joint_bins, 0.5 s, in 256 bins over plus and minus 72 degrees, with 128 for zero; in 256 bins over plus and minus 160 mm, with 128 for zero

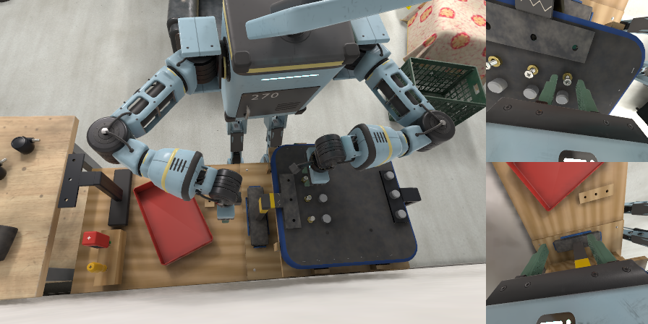R joints 102 52 -90 116 88 -89 -19, 418 -231 1008, 0 0 -100, -99 12 0, 76. L joints 101 26 -90 118 86 -90 -4, 358 63 1003, 0 -1 -100, -99 11 0, 37. Torso joints 489. Base. Camera 617 -271 1836, -38 14 -91, 17 98 7

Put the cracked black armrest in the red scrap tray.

127 95 129 120 127 126 153 176 134 137 135 112 136 122 103 218 128 128 128 128
